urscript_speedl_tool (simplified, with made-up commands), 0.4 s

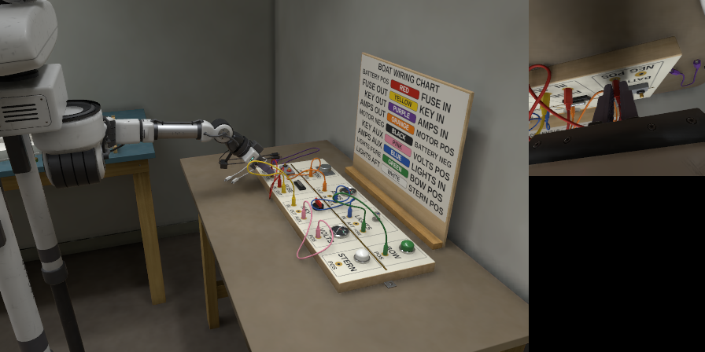R 9 647 1387, 67 72 21, -30 1 95, 11. Base. Camera 700, 0 43 90, 100 1 0

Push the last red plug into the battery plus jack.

speedl(in_tool([0.013, -0.002, 0.013, 0.00, 0.00, 0.00]), a=5)
rq_move(255)
set_base([0.000, 0.000, 0.000])
